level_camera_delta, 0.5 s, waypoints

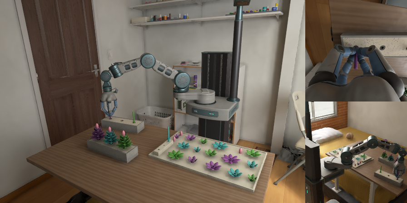R -317 509 1399, 0 100 0, 31 0 -95, 3, tips 0 -12 156, 10 0 157, 0 10 157, -11 0 157. Base. Camera 601, -1 30 95, 100 4 0

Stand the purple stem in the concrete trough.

R500515500500499500498t500499500i501500500m500501500r499500500 B500500500
